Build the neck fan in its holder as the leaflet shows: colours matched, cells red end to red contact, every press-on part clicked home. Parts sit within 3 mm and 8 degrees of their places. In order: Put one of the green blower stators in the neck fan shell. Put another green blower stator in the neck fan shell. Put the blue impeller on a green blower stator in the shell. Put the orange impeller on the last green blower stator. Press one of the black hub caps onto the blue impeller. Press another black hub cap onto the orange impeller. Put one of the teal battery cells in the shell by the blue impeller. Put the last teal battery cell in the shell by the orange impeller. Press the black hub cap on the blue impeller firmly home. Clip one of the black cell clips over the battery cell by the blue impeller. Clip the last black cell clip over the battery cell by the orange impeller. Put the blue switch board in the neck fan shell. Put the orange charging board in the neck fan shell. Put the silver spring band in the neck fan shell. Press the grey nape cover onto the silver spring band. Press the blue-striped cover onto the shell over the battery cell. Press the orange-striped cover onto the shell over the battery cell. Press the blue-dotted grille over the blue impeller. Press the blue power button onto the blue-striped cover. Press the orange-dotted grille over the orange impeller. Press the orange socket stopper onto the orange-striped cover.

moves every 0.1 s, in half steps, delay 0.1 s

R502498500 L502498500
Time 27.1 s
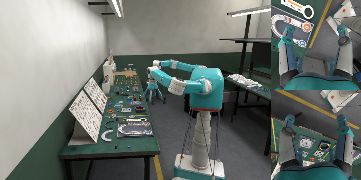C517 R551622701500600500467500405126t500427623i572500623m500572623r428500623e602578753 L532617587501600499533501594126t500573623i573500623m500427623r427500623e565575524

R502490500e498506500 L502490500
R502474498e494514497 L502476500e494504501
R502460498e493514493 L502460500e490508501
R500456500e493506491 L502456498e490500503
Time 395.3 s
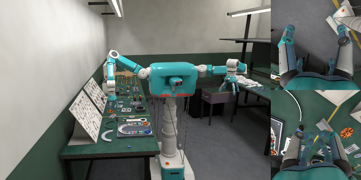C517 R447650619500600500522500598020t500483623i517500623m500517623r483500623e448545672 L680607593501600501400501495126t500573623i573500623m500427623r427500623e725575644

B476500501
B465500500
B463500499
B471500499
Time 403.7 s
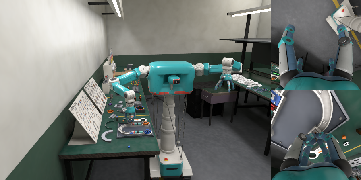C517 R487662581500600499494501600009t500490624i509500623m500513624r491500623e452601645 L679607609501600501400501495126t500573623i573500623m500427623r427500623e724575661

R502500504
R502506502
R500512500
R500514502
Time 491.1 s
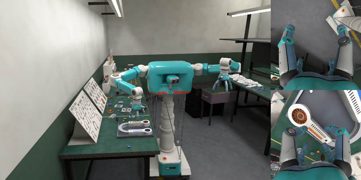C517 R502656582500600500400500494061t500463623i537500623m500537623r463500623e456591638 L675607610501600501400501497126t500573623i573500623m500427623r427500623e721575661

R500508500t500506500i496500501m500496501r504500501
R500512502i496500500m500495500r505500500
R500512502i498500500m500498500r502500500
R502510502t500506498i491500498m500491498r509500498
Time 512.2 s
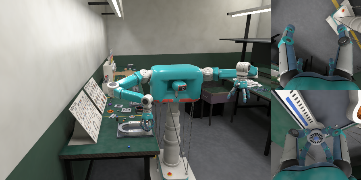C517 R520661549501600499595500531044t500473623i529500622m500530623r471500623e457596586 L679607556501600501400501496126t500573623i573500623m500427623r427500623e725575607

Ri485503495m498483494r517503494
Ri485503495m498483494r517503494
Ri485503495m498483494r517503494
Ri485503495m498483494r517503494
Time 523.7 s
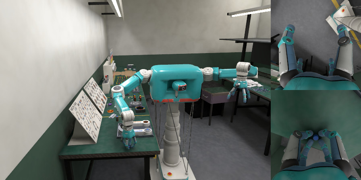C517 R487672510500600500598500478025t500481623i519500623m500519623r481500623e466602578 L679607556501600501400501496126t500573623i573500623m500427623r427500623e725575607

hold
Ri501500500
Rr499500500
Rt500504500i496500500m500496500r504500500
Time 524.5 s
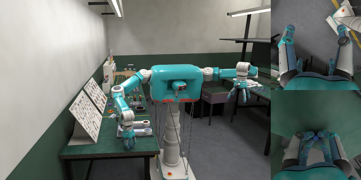C517 R487672510500600500598500478014t500487623i514500623m500514623r486500623e466602578 L679607556501600501400501496126t500573623i573500623m500427623r427500623e725575607

Rt500505500i495500500m500495500r505500500
R500496502t500500499i497500500m500499500r501500500
Rt500503498i494500497m500494497r506500497
Rm500493496
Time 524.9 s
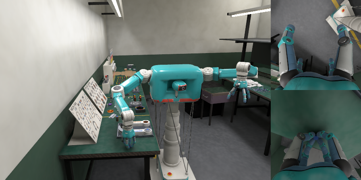C517 R487672510500600500598500478011t500487623i512500624m500512624r488500624e466601579 L679607556501600501400501496126t500573623i573500623m500427623r427500623e725575607

Ri495500497m500494497
hold
Rt500504498
hold
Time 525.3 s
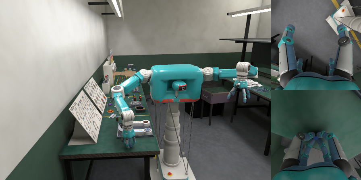C517 R487672510500600500598500478011t500488623i512500623m500512623r488500623e466601579 L679607556501600501400501496126t500573623i573500623m500427623r427500623e725575607

hold
R500488500
R500474500
R500440502
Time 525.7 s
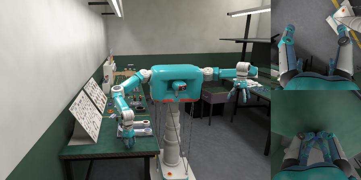C517 R487670510500600500598500478011t500488623i512500623m500512623r488500623e466600579 L679607556501600501400501496126t500573623i573500623m500427623r427500623e725575607

R501408508500498500500
R501404530500492500500
R502424560500484500500
R504456589500476500500
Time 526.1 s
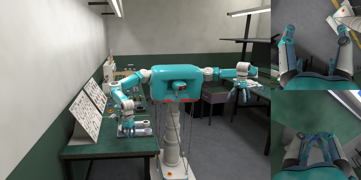C517 R488651519500600499599500486011t500488623i512500623m500512623r488500623e458591584 L679607556501600501400501496126t500573623i573500623m500427623r427500623e725575607

R506484605502472500500
R505498611502470500500
R506502609502470500500
R505516593502476500500
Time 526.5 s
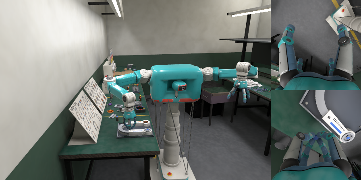C517 R489651541500600500600500508011t500488623i512500623m500512623r488500623e447586598 L679607556501600501400501496126t500573623i573500623m500427623r427500623e725575607

R504530567502482500500
R503534536
R501530512
R500522502500500498500
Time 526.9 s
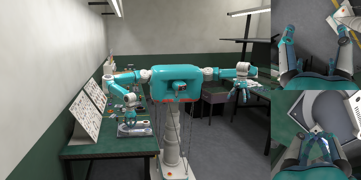C517 R489658548500600500599500514011t500488623i512500623m500512623r488500623e445586603 L679607556501600501400501496126t500573623i573500623m500427623r427500623e725575607

R500512500
R500504500
R500502502
hold
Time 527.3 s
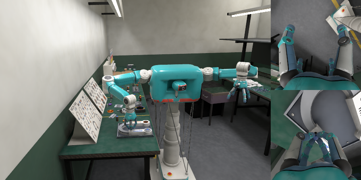C517 R489660548500600500599500514011t500488623i512500623m500512623r488500623e445587603 L679607556501600501400501496126t500573623i573500623m500427623r427500623e725575607

hold
hold
R498498500
R498500502500500502500
R498504502
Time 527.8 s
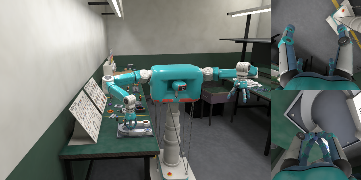C517 R489660548500600500599500514011t500488623i512500623m500512623r488500623e445587603 L679607556501600501400501496126t500573623i573500623m500427623r427500623e725575607

R500508502
R500510500
R500510500
R500508500
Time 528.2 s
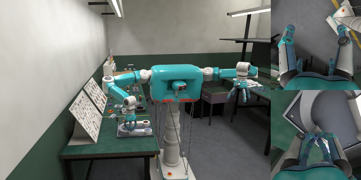C517 R489663548500600500599500514011t500488623i512500623m500512623r488500623e445589603 L679607556501600501400501496126t500573623i573500623m500427623r427500623e725575607

R500504502
R500502502
Re500494498
R500502502t500503499i495499497m500495498r505499497
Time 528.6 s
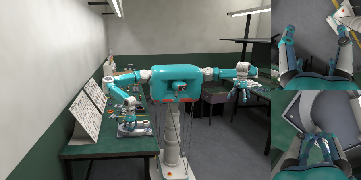C517 R489663548500600500599500514011t500488623i512500623m500512623r488500623e445588602 L679607556501600501400501496126t500573623i573500623m500427623r427500623e725575607

hold
hold
R498500502t500501499i497499499m500498499r503499499
R500498502t500500499i500500501m500500501r500500501
R500494502t500498500i502500500m500502500r499500500
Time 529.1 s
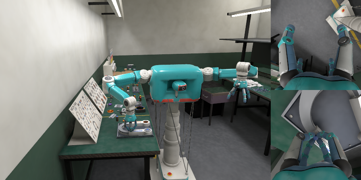C517 R489663548500600500599500514012t500487623i513500623m500512623r487500623e445588602 L679607556501600501400501496126t500573623i573500623m500427623r427500623e725575607

R500490502t500497500i503500500m500503500r497500500
R500478502
R500464502
R500462502m500502500
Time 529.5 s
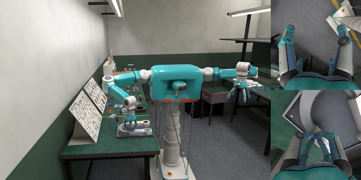C517 R489660548499600500599501514017t500484623i515500623m500515623r485500623e445586603 L679607556501600501400501496126t500573623i573500623m500427623r427500623e725575607

R500470502r499500500
R500478500
R500484500
R500490500
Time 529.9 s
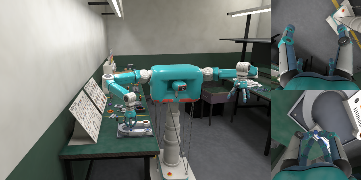C517 R489655548500600500599500514018t500484623i516500623m500516623r484500623e444584603 L679607556501600501400501496126t500573623i573500623m500427623r427500623e725575607

hold
hold
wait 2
R500502502t500505500i495500500m500495500r505500500
R500506502
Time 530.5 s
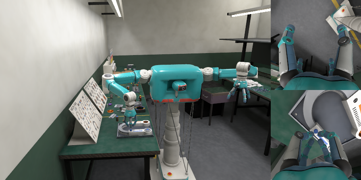C517 R489654548500600500599500514017t500485623i515500623m500516623r485500623e444584603 L679607556501600501400501496126t500573623i573500623m500427623r427500623e725575607

R500508502t500505500i494500500m500495500r505500500
R500508500t500505500i494500500m500494500r506500500
R500508500t500505500i494500500m500494500r506500500
R500508500t500505500i494500499m500494499r506500499
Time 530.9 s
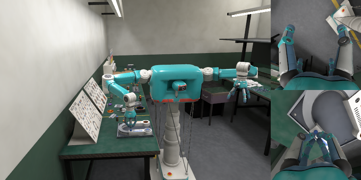C517 R489656548500600500599500514006t500491623i509500624m500510624r490500624e445585603 L679607556501600501400501496126t500573623i573500623m500427623r427500623e725575607

R500508502t500505500i494500499m500494499r506500499
R500510502t500503499i495500498m500495498r505500498
R500510502t500505497i491500496m500492496r509500496
R500508502t500506497m500491496
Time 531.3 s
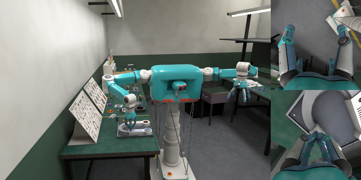C517 R489659548500600500599500514002t500493624i507500625m500508624r492500624e445586603 L679607556501600501400501496126t500573623i573500623m500427623r427500623e725575607

R502508500i491500496
R502508500
R500506502
R498504502
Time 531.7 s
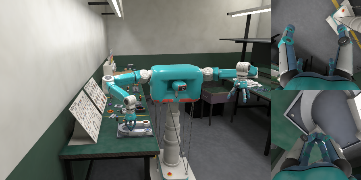C517 R489661548499600500599501514000t500493624i507500625m500507624r493500624e445587603 L679607556501600501400501496126t500573623i573500623m500427623r427500623e725575607

hold
hold
R500508502t500505497m500492496
R500514502
R500516500
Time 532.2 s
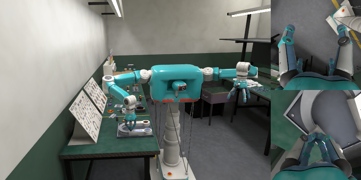C517 R489661548499600500599501514000t500493624i507500625m500507624r493500624e445587602 L679607556501600501400501496126t500573623i573500623m500427623r427500623e725575607

R500520500r508500496
R498522500i492500496m500493496
R498524500
Rt500504497i492500496
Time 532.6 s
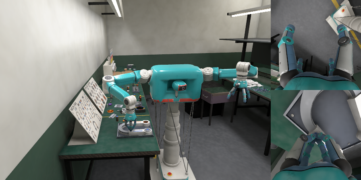C517 R489661548499600500599501514000t500493624i507500624m500507624r492500624e445588602 L680607556500600501400501496126t500573623i573500623m500427623r427500623e725575607

hold
Rr508500496
hold
R498516500
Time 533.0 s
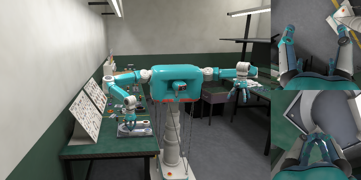C517 R489661548499600500599501514001t500493623i507500624m500507624r492500624e445588602 L680607556501600501400501496126t500573623i573500623m500427623r427500623e725575607

R498510500
R500506500
R500504500
hold
hold
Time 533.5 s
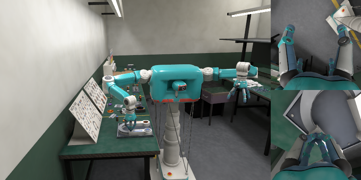C517 R489661548499600500599501514001t500493623i507500624m500507624r492500624e445588602 L679607556501600501400501496126t500573623i573500623m500427623r427500623e725575607

hold
R500498502t500504498i493500496m500493496r507500496
R500486502t500495500i502500499m500502499r498500499
R500458502t500480501i519500501m500519500r482500500
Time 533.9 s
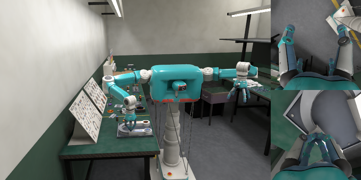C517 R489660548499600500599500514002t500492623i508500624m500508624r492500624e445587603 L679607556501600501400501496126t500573623i573500623m500427623r427500623e725575607

R500436502498498500500t500473500i530500500m500529500r471500500
R506446505500488500500t500475500i528500500m500527500r473500500
R512472505500480500500t500486499i518500499r482500499
R514490505500478500500i508500499m500508499r492500499
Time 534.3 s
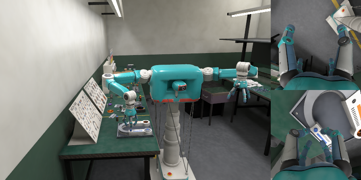C517 R490651548499600500598501519053t500466624i533500624m500533624r468500624e444583604 L679607556501600501400501496126t500573623i573500623m500427623r427500623e725575607

R512496503500482500500
R508496503500490500500
R504498502500496500500i499500500
hold
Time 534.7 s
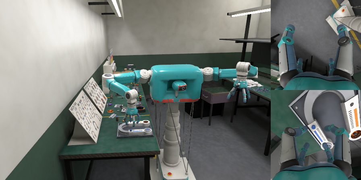C517 R492650549499600500595501530061t500462623i538500623m500537623r463500623e445583603 L679607556501600501400501496126t500573623i573500623m500427623r427500623e725575607

hold
hold
B497500500
B489500500
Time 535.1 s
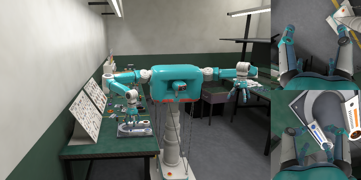C517 R492651549499600500595500530062t500462623i537500623m500537623r463500623e445583603 L679607556501600501400501496126t500573623i573500623m500427623r427500623e725575607

B478500500
B466500500
B456500500
B447500500
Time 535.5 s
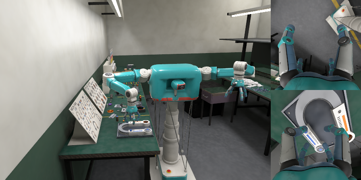C517 R492650563499600500595500530062t500462623i537500623m500537623r463500623e444583617 L679607570501600501400501496126t500573623i573500623m500427623r427500623e724575621

B441500500
B437500499
B434500499
B435500499
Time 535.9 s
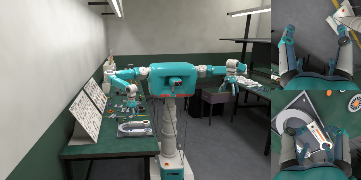C517 R490650589499600500595501530062t500462623i537500623m500537623r463500623e443583644 L678607597501600501400501496126t500573623i573500623m500427623r427500623e723575648

B438500499
B443500499
B451500499
B461500499
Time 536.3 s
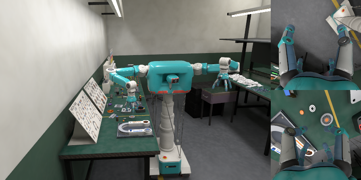C517 R489650614499600500595501530062t500462623i537500623m500537623r463500623e442583668 L676607621501600501400501496126t500573623i573500623m500427623r427500623e722575672

B471500499
B483500499
hold
hold
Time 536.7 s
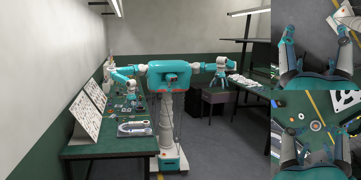C517 R489650622499600500595501530062t500462623i537500623m500537623r463500623e442583676 L676607629501600501400501496126t500573623i573500623m500427623r427500623e722575680

hold
hold
hold
hold
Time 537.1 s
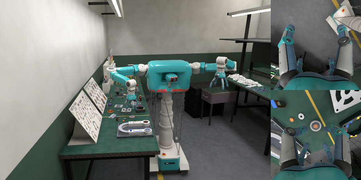C517 R489650622499600500595501530062t500462623i537500623m500537623r463500623e442583676 L676607629501600501400501496126t500573623i573500623m500427623r427500623e722575680

hold
hold
hold
R500508500
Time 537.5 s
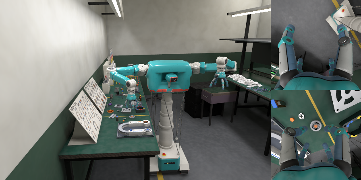C517 R489650622499600500595501530062t500462623i537500623m500537623r463500623e442583676 L676607629501600501400501496126t500573623i573500623m500427623r427500623e722575680

R500520498
R500534498
R500542500
R500538500
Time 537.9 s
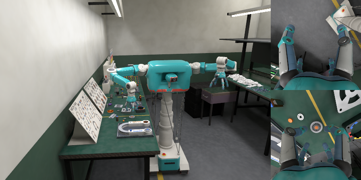C517 R489659622499600500595501530062t500462623i537500623m500538623r463500623e442587675 L676607629501600501400501496126t500573623i573500623m500427623r427500623e722575680

R500526500
R500516502
R500508502
R500502500
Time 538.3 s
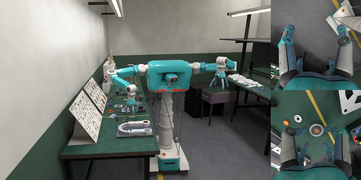C517 R489662621499600500595501530062t500462623i537500623m500538623r463500623e443589675 L676607629501600501400501496126t500573623i573500623m500427623r427500623e722575680

R500500500
hold
R500498502
hold
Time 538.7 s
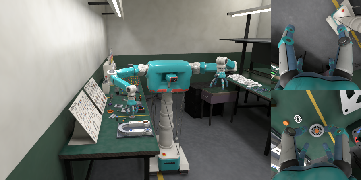C517 R489662621499600500595501530062t500462623i537500623m500538623r463500623e443589675 L676607629501600501400501496126t500573623i573500623m500427623r427500623e722575680

hold
R500506502500500498500
R500516504
R499526506
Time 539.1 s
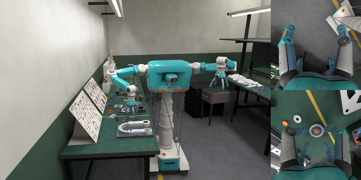C517 R489665622500600500595500530062t500462623i537500623m500538623r463500623e443590675 L676607629501600501400501496126t500573623i573500623m500427623r427500623e722575680

R500530504
R500530502
R500526502
R500520502
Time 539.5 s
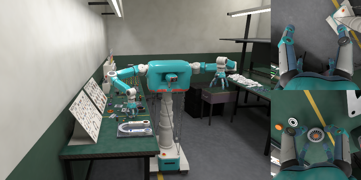C517 R489672622500600500595500530062t500462623i537500623m500538623r463500623e443594674 L676607629501600501400501496126t500573623i573500623m500427623r427500623e722575680

R502512500
hold
R500504502
hold
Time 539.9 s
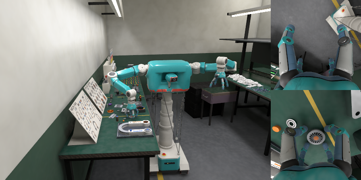C517 R489672622500600500595500530062t500462623i537500623m500537623r463500623e443595674 L676607629501600501400501496126t500573623i573500623m500427623r427500623e722575680

Rm500499500
Rt500504500i496500500m500496500r504500500
R500502502t500505500i495500500m500495500r505500500
R500500502t500505500m500495500
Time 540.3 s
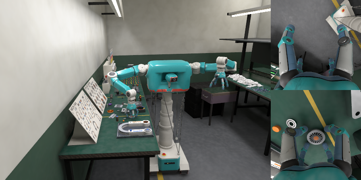C517 R489672622500600500595500530056t500465623i537500623m500535623r464500623e443595674 L676607629501600501400501496126t500573623i573500623m500427623r427500623e722575680

Rt500505500i499500500m500495500r505500500
Rt500505500m500495500r505500500
Rt500505500i501500500m500495500r505500500
Rt500505500m500495500r505500500
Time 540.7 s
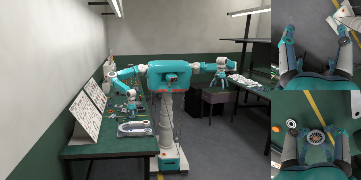C517 R489672622500600500595500530046t500471623i536500623m500530623r469500623e443595674 L676607629501600501400501496126t500573623i573500623m500427623r427500623e722575680

Rt500500499m500500499r505500500
Rt500503499i496500499m500496499r503500499
Rt500507498i489500498m500489497r509500497
Rt500512496i483500495m500483494r514500494
